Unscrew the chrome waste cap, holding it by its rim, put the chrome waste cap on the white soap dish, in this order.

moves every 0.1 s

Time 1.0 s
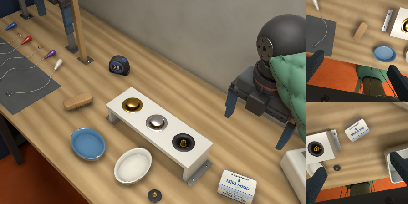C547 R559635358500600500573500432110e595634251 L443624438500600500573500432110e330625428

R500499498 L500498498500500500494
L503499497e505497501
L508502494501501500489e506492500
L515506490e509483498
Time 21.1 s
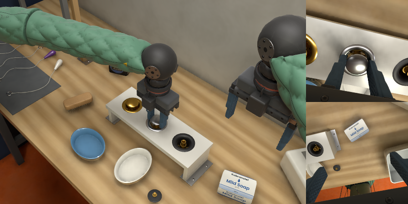C547 R559635358500600500573500432110e595634251 L510682403500600500579500439036e388624436

L499498500500443500500e505489496
L499498500500442500500
L499498500501442500500
L499498500501443500500e505489496
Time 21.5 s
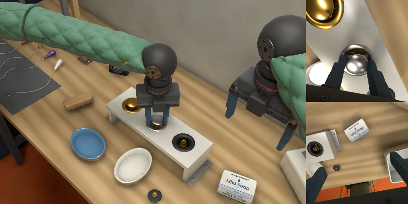C547 R559635358500600500573500432110e595634251 L510682403500600500598500518036e388619434

L499498500500443500500
L499498500500442500500e505489496
L499498500501443500500
L499498500501444500500e506488495
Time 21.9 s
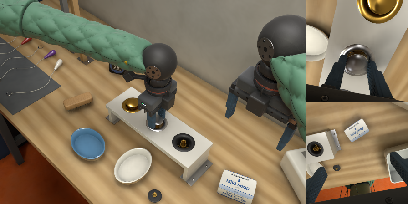C547 R559635358500600500573500432110e595634251 L510682403500600500552500585036e388613432

L499498500500444500500
L499498500500444500500e506487494
L499498500501443500500
L499498500501443500500
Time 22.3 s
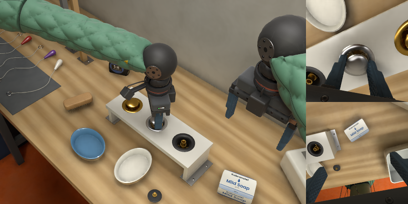C547 R559635358500600500573500432110e595634251 L510682403500600500473500596036e388606430

L499498500501443500500e507486493
L499498500501444500500
L499499500501443500500e508483491
L499499500501444500500
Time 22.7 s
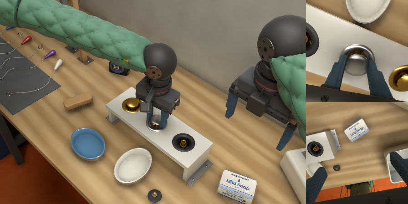C547 R559635358500600500573500432110e595634251 L510682403500600500411500545036e388599426

L499499500501443500500e510483490
L499499500500444500500
L499499500500444500500e511482488
L499499500500444500500
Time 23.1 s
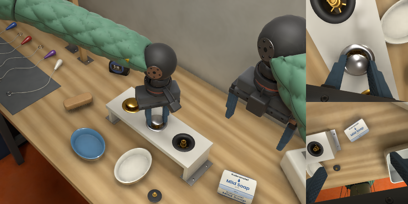C547 R559635358500600500573500432110e595634251 L510682403500600500406500465036e390591422

L499499500501444500500
L499498500501446500500e513481486
L499497500500459500500
L499496500500473500500
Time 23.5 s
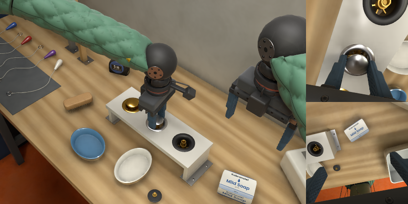C547 R559635358500600500573500432110e595634251 L510682403500600500449500414036e392582416

L499496500500486500500
hold
hold
L499498500500501500511
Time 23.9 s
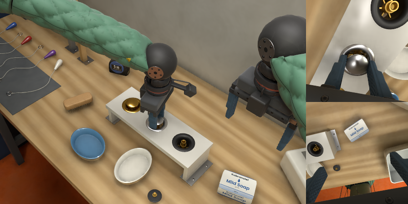C547 R559635358500600500573500432110e595634251 L510682403500600500457500410036e392580415

L499499500500502500500
L499500500500509500500
L499500499500519500500
L499499499500535500500e504518511
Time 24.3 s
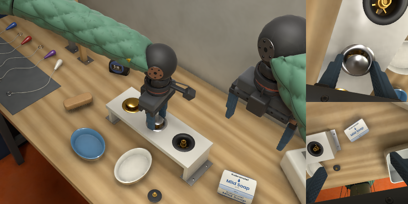C547 R559635358500600500573500432110e595634251 L510682403500600500440500420047e392582416

L499498500500549500500
L499498500500555500500
L499499500500556500500
L499499499500556500500e503524514
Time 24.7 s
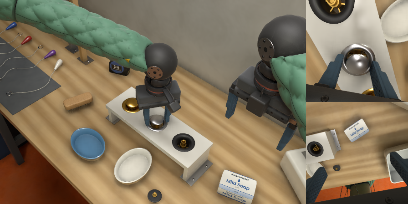C547 R559635358500600500573500432110e595634251 L510682403500600500401500487047e390591422

L499499499500556500500
L499499499500556500500
L499500499500558500500e504523511
L499499500500557500500
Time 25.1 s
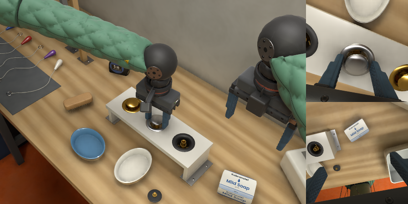C547 R559635358500600500573500432110e595634251 L510682403500600500424500565047e389600427

L500498499500557500500
L499499499500556500500e504521509
L499499499500557500500
L499499499500557500500e504519508
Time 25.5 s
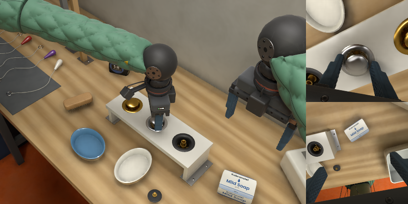C547 R559635358500600500573500432110e595634251 L510682403500600500496500600047e388607430

L499498499500556500500
L499499499500557500500e505517506
L500499500500557500500
L500498500500556500500
